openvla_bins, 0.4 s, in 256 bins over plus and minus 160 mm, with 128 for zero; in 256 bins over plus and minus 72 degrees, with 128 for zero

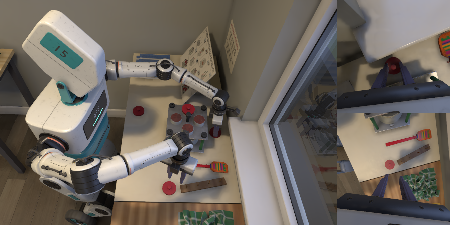R 30 261 1046, -5 62 78, 91 35 -23, 40. L 257 99 1406, 5 64 77, -25 75 -61, 38. Base. Camera 1172, 5 -62 -78

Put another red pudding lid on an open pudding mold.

128 128 128 128 128 128 80 128 128 128 128 128 128 0 128 128 128
